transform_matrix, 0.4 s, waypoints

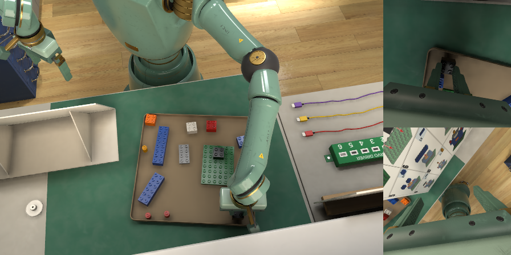R 476 -5 217, 0 0 -100, 0 -100 0, 110. L 520 629 46, 2 0 -100, 50 -87 1, 25. Base. Camera 790 671 978, -40 -27 -88, -52 86 -2
right matrix: 1.000 0.000 -0.003 0.476 0.000 -1.000 0.001 -0.005 -0.003 -0.001 -1.000 0.217; gripper: 0.110
left matrix: 0.869 0.495 0.020 0.520 0.495 -0.869 0.000 0.629 0.018 0.010 -1.000 0.046; gripper: 0.025
base: 0.000 0.000 0.000

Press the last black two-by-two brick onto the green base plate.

right matrix: 1.000 0.000 -0.003 0.475 0.000 -1.000 0.001 -0.005 -0.003 -0.001 -1.000 0.217
left matrix: 0.882 0.472 0.015 0.486 0.472 -0.882 0.000 0.583 0.013 0.007 -1.000 0.078; gripper: 0.000
